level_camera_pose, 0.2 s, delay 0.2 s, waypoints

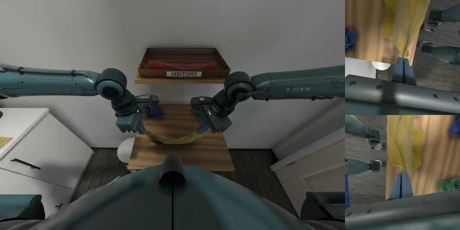R 109 371 256, -28 96 3, -27 -11 96, 2. L -117 367 251, 15 99 3, -8 4 -100, 2. Base. Head 0 48. Camera 597, 0 74 67, 100 0 0
R527593314472596503473489596002 L471592313515599503492504400002 B500500500 E500500

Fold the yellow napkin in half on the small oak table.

R529577311468595500494498600003 L472576311515599501496501400003 E501500
